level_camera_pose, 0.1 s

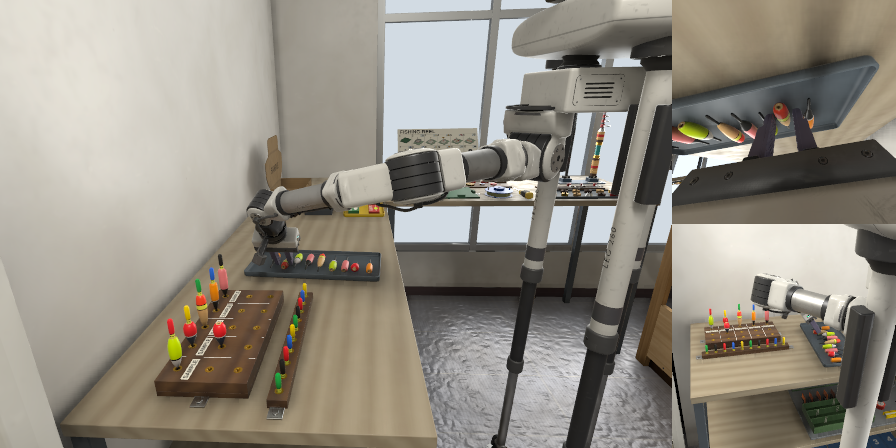R -151 427 961, 7 83 55, -99 0 12, 25. Base. Camera 457, -1 32 95, 100 2 0
R462607490507583555401500512025 B500500500

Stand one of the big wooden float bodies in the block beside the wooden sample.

R462609492507583555401500512025
